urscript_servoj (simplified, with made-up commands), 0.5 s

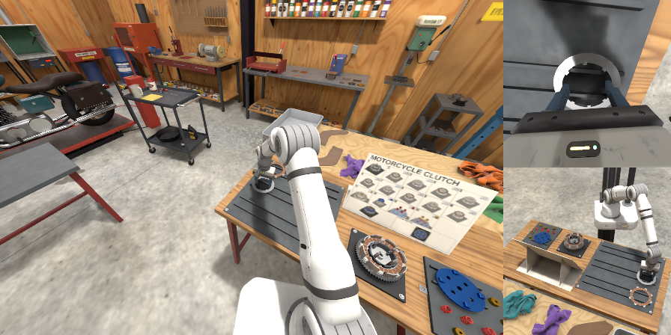R joints -20 51 84 0 45 32, 647 208 877, 0 -1 -100, 22 98 -1, 69. Torso joints 546. Base. Camera 7 165 1584, 73 12 -68, 17 -99 0
servoj([-0.3424, 0.8921, 1.4701, -0.0081, 0.7797, 0.5655])
rq_move(96)
set_torso([0.546])
set_base([0.000, 0.000, 0.0000])

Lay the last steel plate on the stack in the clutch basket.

servoj([-0.2381, 0.6970, 1.7496, -0.0080, 0.6930, 0.4876])
rq_move(88)
set_base([0.000, 0.000, 0.0001])
